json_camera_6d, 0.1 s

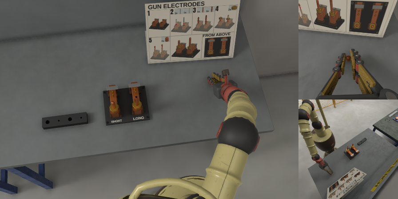R 295 -96 1544, -18 -35 92, 96 -25 10, 14. Camera 1428, 0 -39 -92
{"arm": {"position": [0.295, -0.096, 1.544], "rotation": [-0.190, -0.903, -0.385, 0.964, -0.245, 0.099], "gripper": 0.014}}

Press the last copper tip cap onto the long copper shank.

{"arm": {"position": [0.271, -0.101, 1.509], "rotation": [-0.209, -0.899, -0.384, 0.957, -0.269, 0.110], "gripper": 0.008}}
